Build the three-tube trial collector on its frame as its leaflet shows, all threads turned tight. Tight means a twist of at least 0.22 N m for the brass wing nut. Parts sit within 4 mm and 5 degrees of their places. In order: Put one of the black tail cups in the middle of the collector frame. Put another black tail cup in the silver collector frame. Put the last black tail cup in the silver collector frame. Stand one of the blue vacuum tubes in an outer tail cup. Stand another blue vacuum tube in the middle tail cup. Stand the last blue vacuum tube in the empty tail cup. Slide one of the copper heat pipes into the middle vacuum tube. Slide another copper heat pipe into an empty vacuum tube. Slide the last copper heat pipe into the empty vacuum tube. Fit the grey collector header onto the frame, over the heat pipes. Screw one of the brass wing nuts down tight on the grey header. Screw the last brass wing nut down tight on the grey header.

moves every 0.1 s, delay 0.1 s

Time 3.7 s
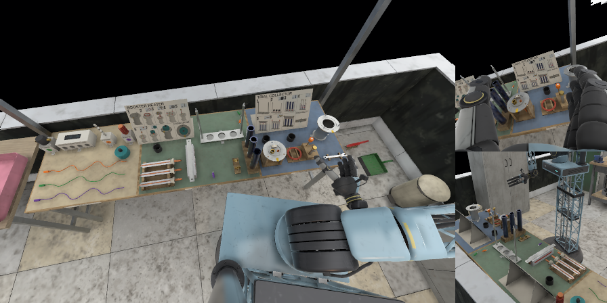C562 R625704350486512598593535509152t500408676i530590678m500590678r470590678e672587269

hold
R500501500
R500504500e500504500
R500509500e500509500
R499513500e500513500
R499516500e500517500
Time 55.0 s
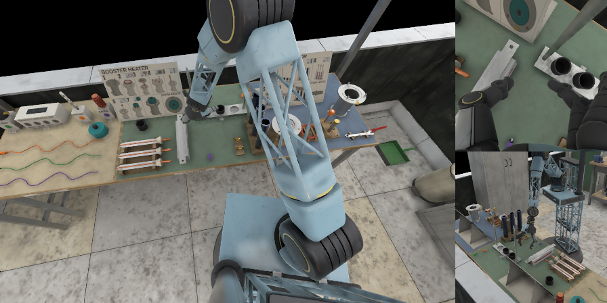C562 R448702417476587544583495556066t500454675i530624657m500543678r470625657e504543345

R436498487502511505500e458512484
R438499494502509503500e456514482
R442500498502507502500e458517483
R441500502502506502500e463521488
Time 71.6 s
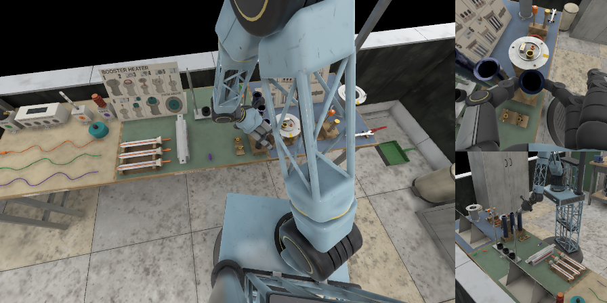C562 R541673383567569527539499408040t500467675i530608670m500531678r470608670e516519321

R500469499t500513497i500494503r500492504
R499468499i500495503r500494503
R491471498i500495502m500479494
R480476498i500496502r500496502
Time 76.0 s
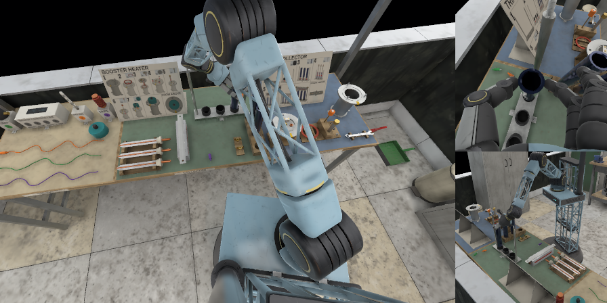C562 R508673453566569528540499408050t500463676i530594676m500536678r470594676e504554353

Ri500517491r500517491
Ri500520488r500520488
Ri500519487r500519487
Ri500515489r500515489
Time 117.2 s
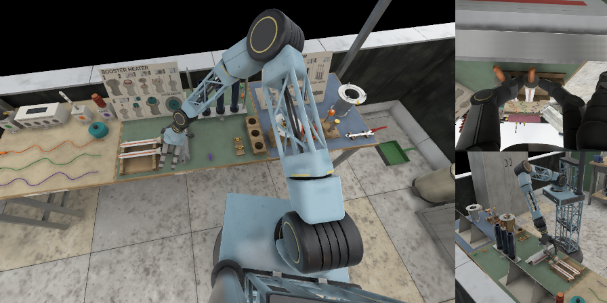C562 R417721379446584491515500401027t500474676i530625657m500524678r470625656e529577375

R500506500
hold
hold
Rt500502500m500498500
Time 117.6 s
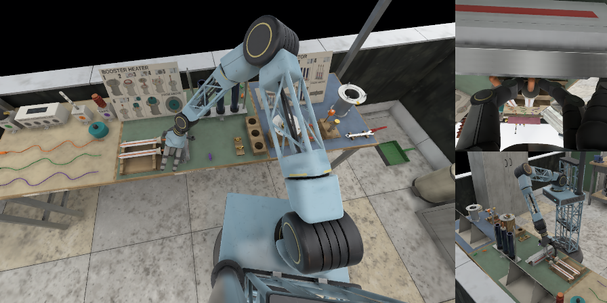C562 R416724379446584492515501401027t500474676i530625657m500524678r470625656e527578375

Rt500505500m500495500
hold
Rt500505500m500495500
Rt500505500m500495500
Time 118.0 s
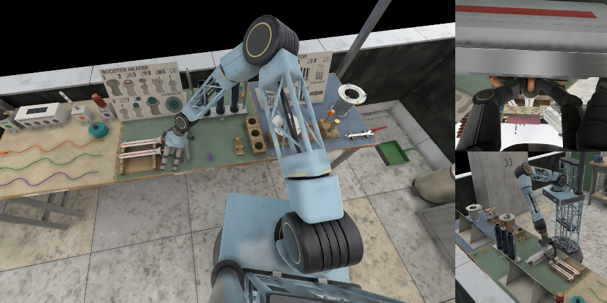C562 R417724379446584492515501401018t500478676i530625657m500519678r470625656e527577375

Rt500505500m500495500
Rt500505500m500495500
Rt500505500m500498500
Rt500506497i500498502m500489495r500497503
Rt500513494i500494505m500478490r500493506
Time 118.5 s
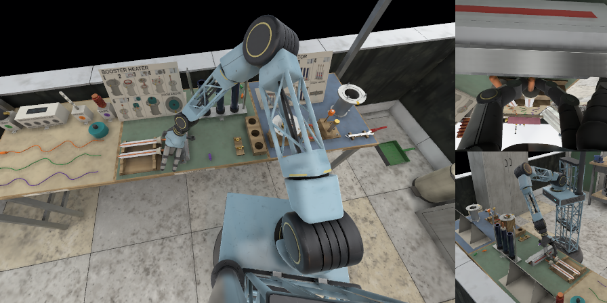C562 R417724379446584492515501401010t500483676i530625657m500516679r470625657e527577375

Rt500518491i500493506m500469484
Ri500492506m500471485r500493506
Rt500519491i500492506m500470485r500492506
Ri500492506m500471485r500492506
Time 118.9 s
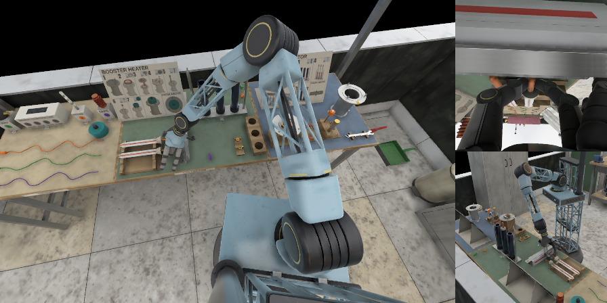C562 R417724379446584492515501401007t500484675i530616664m500514678r470617664e527577375

Rt500518492i500492505r500492506
R500497500i500492505r500492505
R502487501i500492505r500493505
R504476501i500492505r500497502
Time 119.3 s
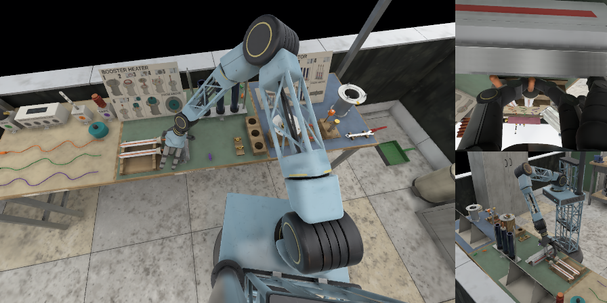C562 R417722379446584492515501401007t500484675i530606671m500514678r470607671e528576375

R506469501i500492505r500497502
R506467500i500494503r500501499
R506467500
R505465501499500500500e515478491
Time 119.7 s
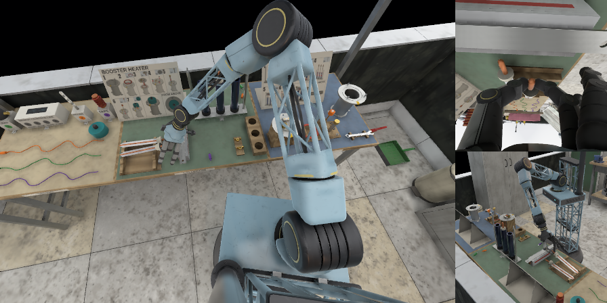C562 R419709379446584492515501401007t500484675i530598675m500514678r470603674e534566371

R506462505497503500500i500498501e518477490
R507459509496508501500
R511454516494518503500
R514451522492526504500
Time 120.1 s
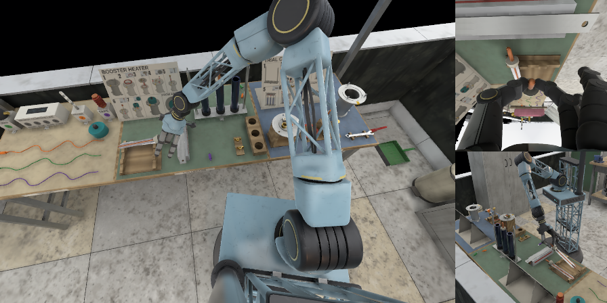C562 R422691383444583495502495400007t500484675i530597676m500514678r470603674e542554365

R516452525493531505500
R515456525495532506500
R515459524496533507500
R515460524496533508500
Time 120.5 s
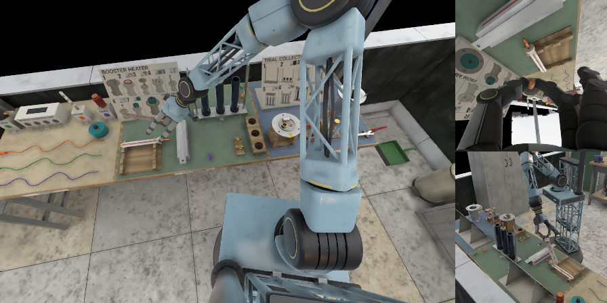C562 R429672394440578515457485411007t500484675i530596676m500514678r470603674e546536351

R515460525496533508500
R515459526495532507500
R515457527492532506500
R516456528489531506500
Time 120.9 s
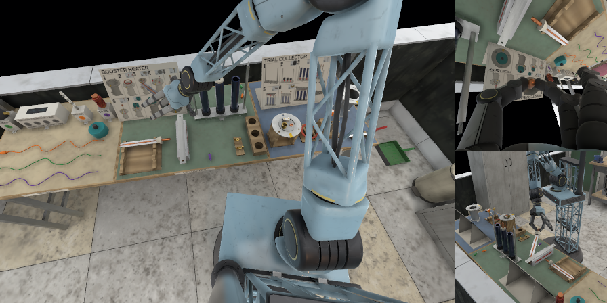C562 R436655406444575537424471442007t500484675i530596676m500514678r470603674e541521333

R515456529485528505500
R515456530482526505500e477482463
R515456530479524505500e480489473
R516455529476522506500e488495487
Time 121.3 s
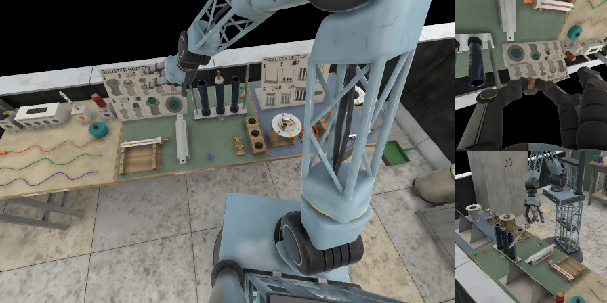C562 R442636418452580537412455485007t500484675i530596676m500514678r470603674e533514319

R518458530474520507500e496502503
R518460530473518509500e502507514
R517463527473516511500
R517465526473515512500
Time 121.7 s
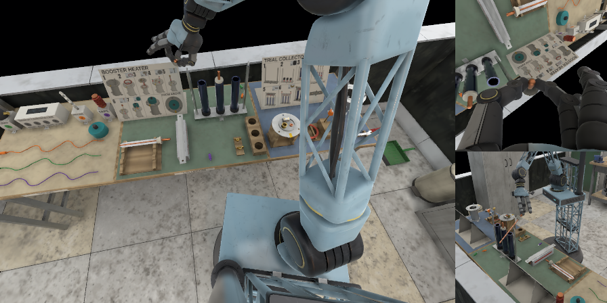C562 R449618429449584518421446528007t500484675i530596676m500514678r470603674e533516322

R519468525473515513500
R520471524472515514500
R520472522472515514500
R521473520472515514500
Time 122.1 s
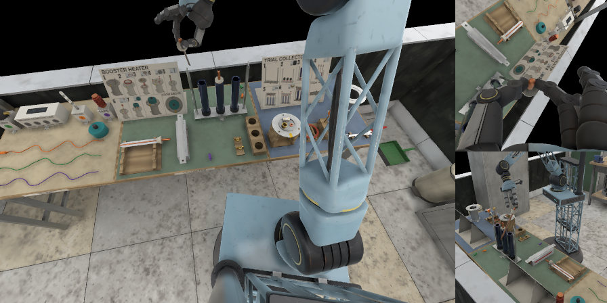C562 R457605438435576498441452565007t500484675i530596676m500514678r470603674e538522334

R520475518472516512500
R520477517472516511500
R518481515474516508500
R517484513476515506500
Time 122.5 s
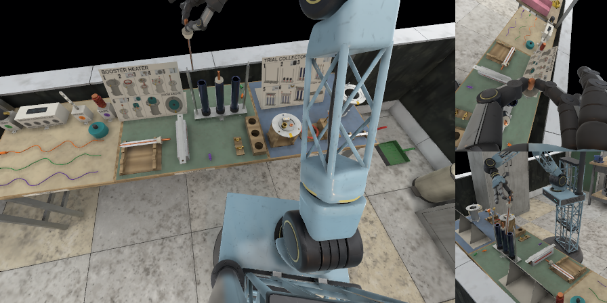C562 R464594445423563488466476591007t500484675i530596676m500514678r470603674e544529343

R512488509481512504500
R509493506486509502500
R504498502492505500500
hold
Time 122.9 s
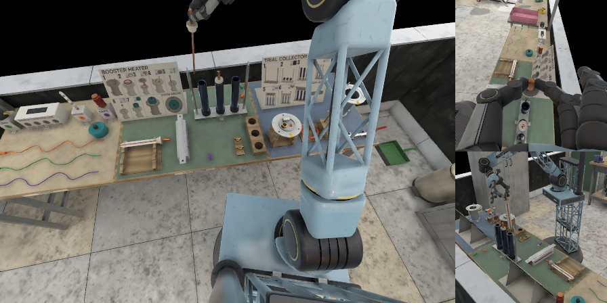C562 R468591448420558486480496598007t500484675i530596676m500514677r470603674e546531346

hold
hold
R499505501501499494500
R498511501502499488500
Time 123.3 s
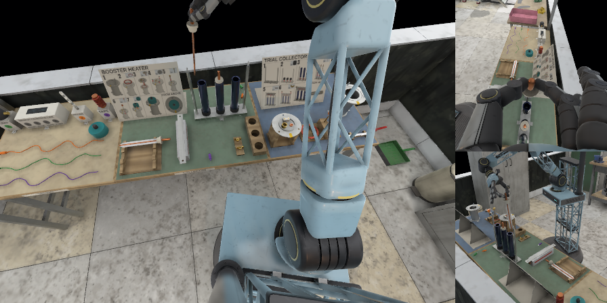C562 R468592448421560486480497598007t500484675i530596676m500514677r470603674e545531346

R497518501502500490500
R499522500
R502524500500500499500e496503503
R501524500
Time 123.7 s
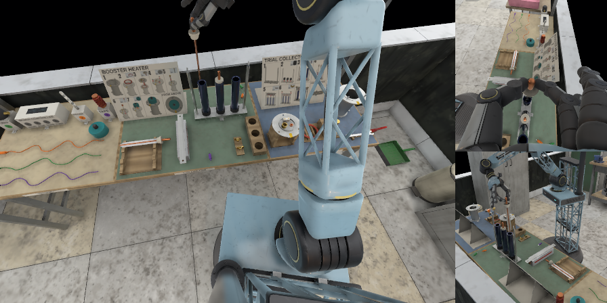C562 R467600448427567486479497598007t500484675i530596676m500514677r470603674e542532347

R499524500
R500525499
R501531500
R500538499
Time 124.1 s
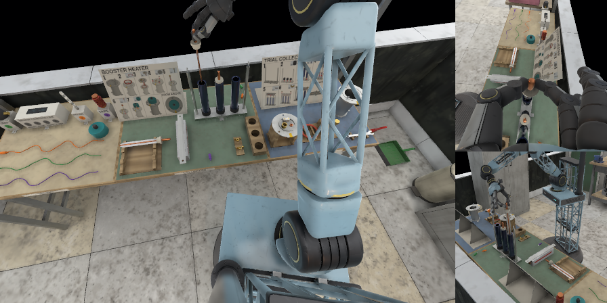C562 R467612448427567486479497598007t500484675i530596676m500514677r470603674e542535349

R500545500
R501550500
R501552500
R501551500e497516514
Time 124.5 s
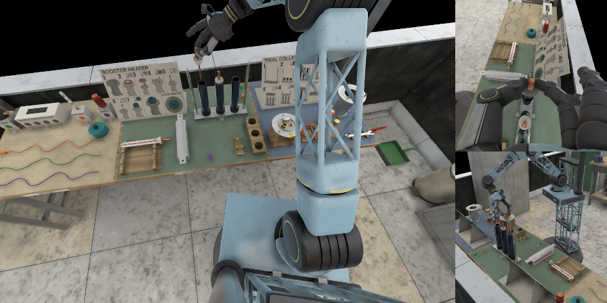C562 R467633448427567486479497598007t500484675i530596676m500514677r470603674e542540355

R500547499
R500542499
R501532500
R501522500
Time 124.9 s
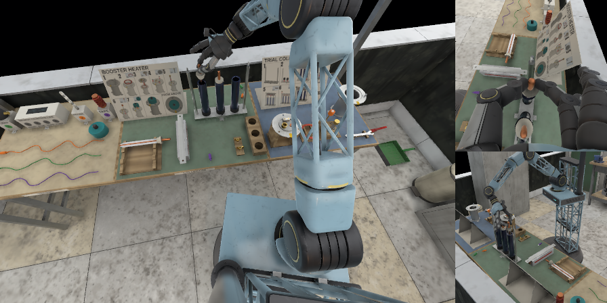C562 R468651448427567486479497598007t500484675i530596676m500514677r470603674e542547360

R500516500
R500516499
R500516500
R500514500
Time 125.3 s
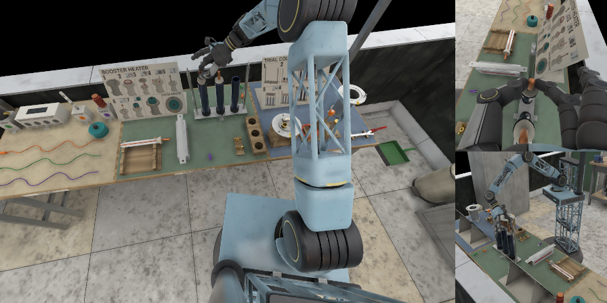C562 R467658448427567486479497598007t500484675i530596676m500514677r470603674e542550363

R500508500
hold
hold
R500504500
Rt500514494m500478490r500504498
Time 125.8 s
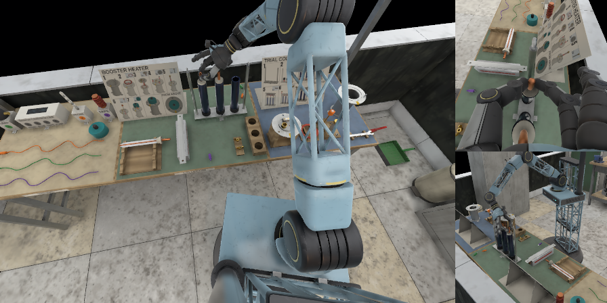C562 R467659448427567486479497598007t500484675i530596676m500514677r470603674e542551363

R500505500t500505498m500492497r500501499
Rt500499500m500500501r500499500
Rm500501500r500499501
Rt500499500
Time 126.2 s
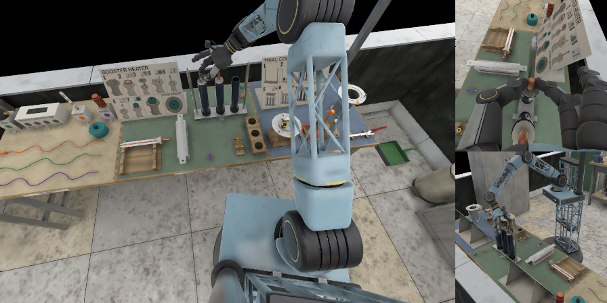C562 R468660448427567486479497598010t500482675i530596676m500516678r470603673e542551363

Rt500499500m500500499
Rt500497500i500504498m500502499r500502499
Rt500495500m500504499
Rt500495500
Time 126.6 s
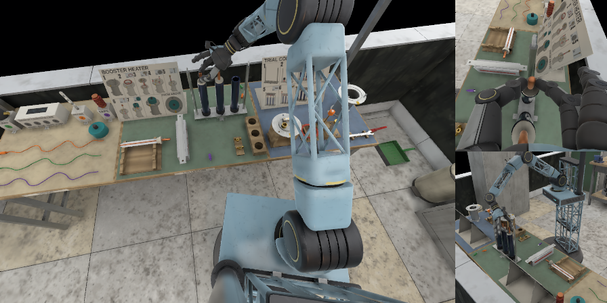C562 R467660448427567486479497598015t500480675i530599675m500518677r470605672e542551363

Rt500497500
Rt500499500
R500500500i500510494m500500501r500508495
R500501500i500516490m500501501r500512491
Ri500516490r500509493
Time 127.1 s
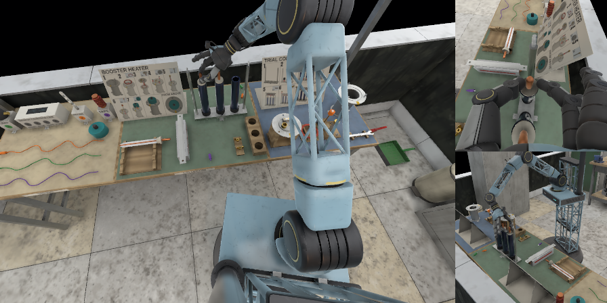C562 R467660448427567486479497598020t500477676i530604672m500521677r470608670e542552364

R500501500t500499500i500515489r500513490
Ri500510492r500512490
Ri500507494r500511491
Ri500504496r500508493
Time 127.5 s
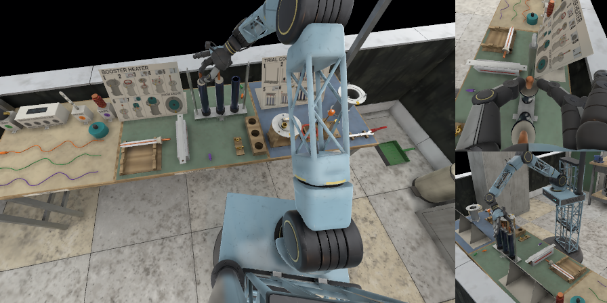C562 R467661448427567486479497598021t500476676i530621660m500521678r470618663e542552364

Rr500505496
R501498500t500498500m500503500r500505496
R505489500t500497500i500501499
R510478500501499500500m500503500r500501499
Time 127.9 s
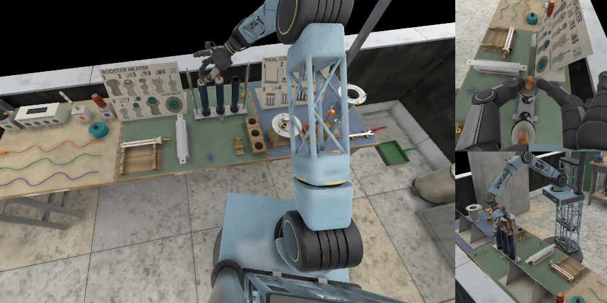C562 R468660448427567486479497598023t500476676i530624657m500522678r470624658e542551363

R511470498505496500500r500501499
R509469493510491499500e502479484
R504473485516484499500r500502498e500476480
R499478478521478498500
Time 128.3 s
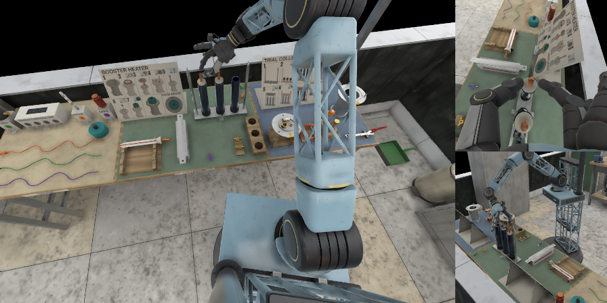C562 R472648446429569487470487595027t500473676i530624657m500524678r470623658e544542356

R495484475522475497500
R492488475522474497500
R487495476520474496500r500503497
R483502478520474495500
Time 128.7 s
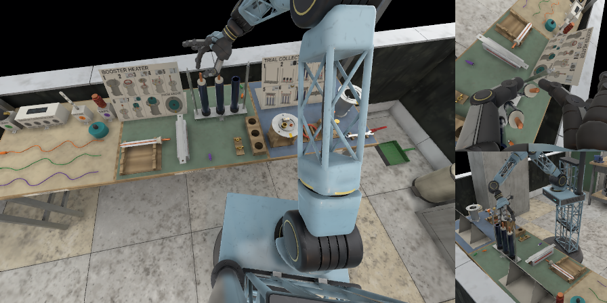C562 R469642436437576486439461569028t500473676i530624657m500524678r470623659e543534348

R478510479519473495500
R476517480518472495500
R474524481518472495500
R473527481518472495500e479503499
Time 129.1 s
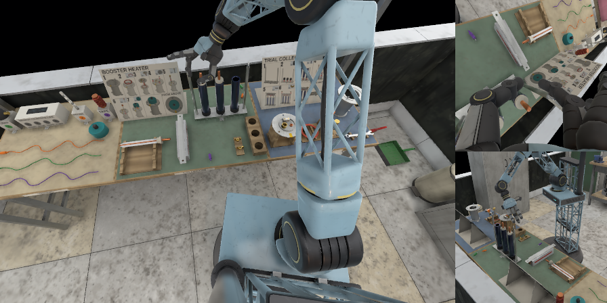C562 R460648427448584485416453527028t500473676i530624657m500524678r470622659e537532346

R473529480517472496500e478505500
R473531481517472496500
R473533482517471497500
R472533482516471498500
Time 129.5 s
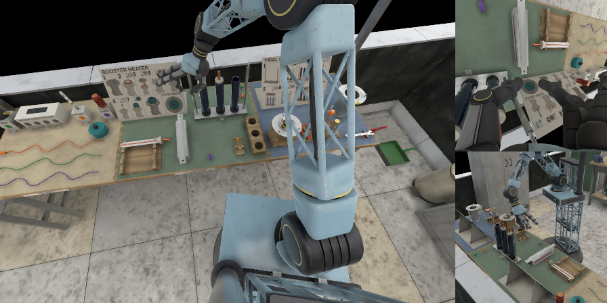C562 R449660420459591488412458478028t500473676i530624657m500524678r470622659e528535347

R473533482516471500500
R473534482515471501500
R473534481515470502500
R473535481514470502500
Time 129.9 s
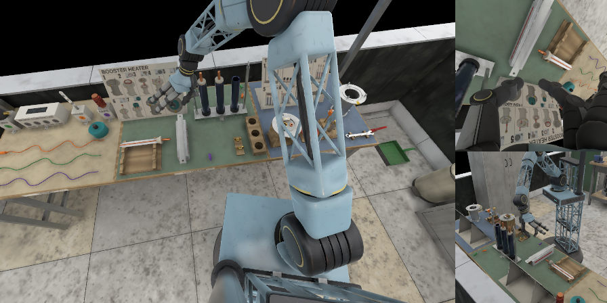C562 R437675412464593492431468435028t500473676i530624657m500524678r470622659e523541351

R473536481514470503500
R472536481513470504500e489522515
R472538482513469504500
R473539482512470503500
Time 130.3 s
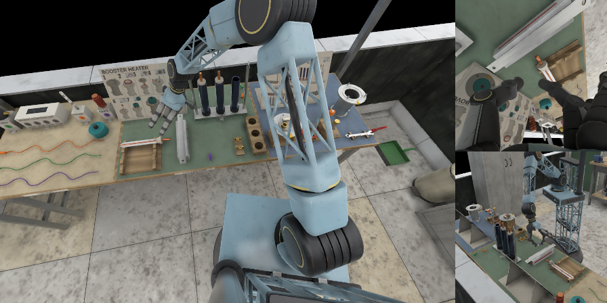C562 R425691404463593494470482406028t500473676i530624657m500524678r470622659e518551357

R475539483511472502500
R478536485510476501500
R484530489508483500500
R491522493505490500500
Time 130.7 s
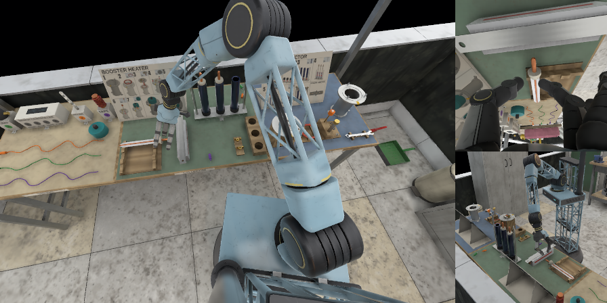C562 R415707398464593494508497400028t500473676i530624657m500524678r470622659e511562362

R496511497502495500500
R499504499
hold
hold
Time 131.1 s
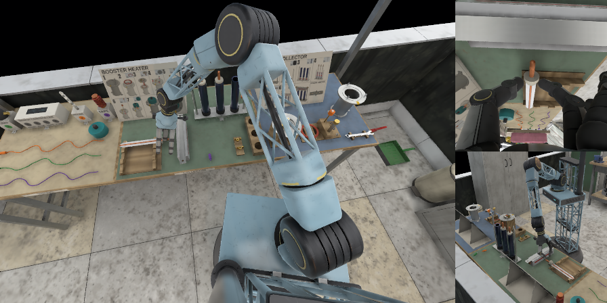C562 R413711397464593494515500401028t500473676i530624657m500524678r470622659e510564363

R501512500
R501525499
R500531499
R500526499
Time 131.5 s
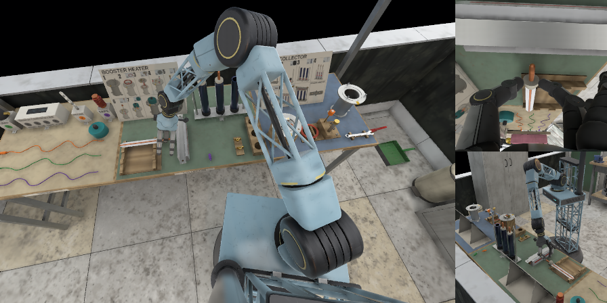C562 R413718396465593494515500401028t500473676i530624657m500524678r470622659e508570366

R501515499501500500500
hold
hold
hold
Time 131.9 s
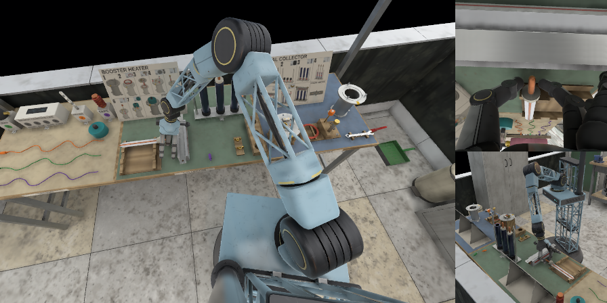C562 R413724396465593495515500401028t500473676i530624657m500524678r470622659e507573366

Rt500501500m500498500r500502498
Rt500504500m500495500
hold
Rt500504500m500495500
Rt500504500m500495500
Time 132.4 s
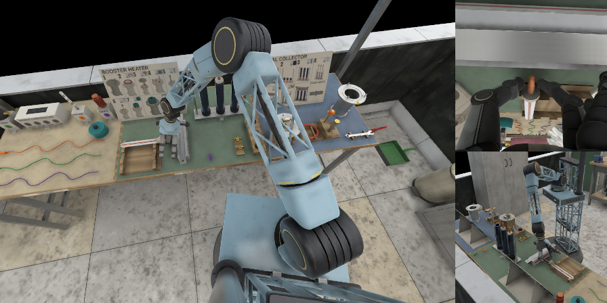C562 R413724396465593495515500401021t500476676i530624657m500520678r470621660e507572366

Rt500504500m500495500
Rt500504500m500495500
Rt500504500m500495500
Rt500504500m500495500
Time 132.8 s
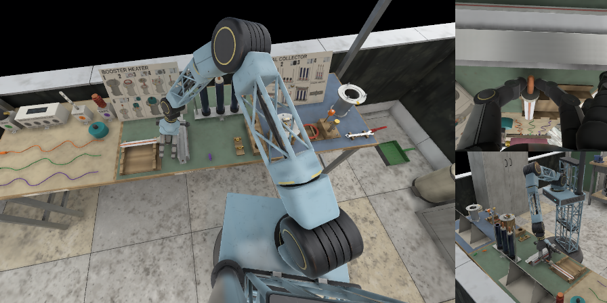C562 R413723396465593495515500401012t500480676i530624657m500515678r470621660e507572366

Rt500503499i500499501m500494498
Rt500510496i500495504m500483492r500499500
Rt500517492i500493506m500473485r500496503
Rt500519491i500492506m500471484r500493506
Rt500519491i500492506m500471485r500494505
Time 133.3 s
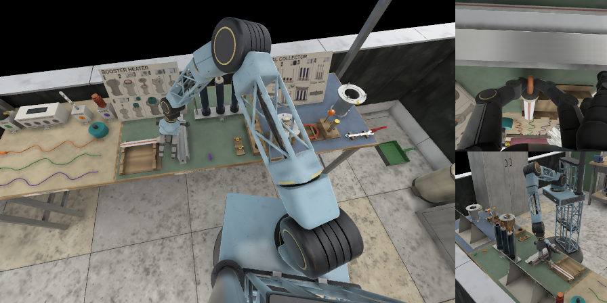C562 R413724396465593495515500401007t500482675i530619661m500513677r470616665e507572366

Rt500519492i500492506m500472486r500495503
Ri500492505r500496503
Ri500492505r500498502
R500498500i500492505
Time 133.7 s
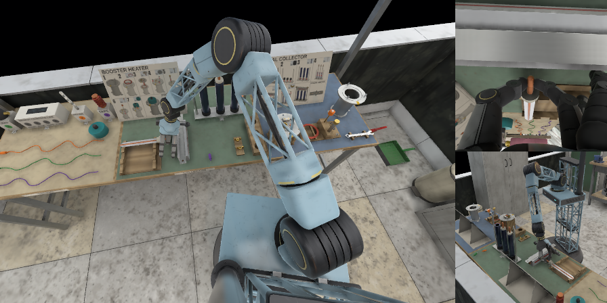C562 R413724396465593495515500401007t500482675i530610668m500513677r470607671e507572366

R502488500i500492505e501490495
R504476500i500492504r500498501
R505468500i500491504r500496502
R506467501i500493504
